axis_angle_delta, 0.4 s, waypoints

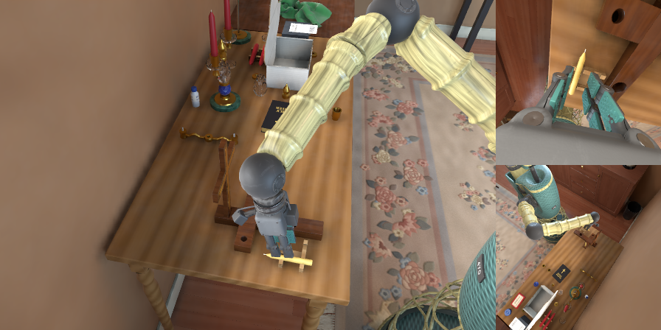R 622 85 76, -23 -4 -97, 13 -99 1, 28. Camera 539 538 818, 24 -65 -73, -94 -34 -1

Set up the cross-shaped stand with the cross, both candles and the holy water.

position: 0.6 0.4 -4.0; rotation: -0.06 0.97 0.25 1.5
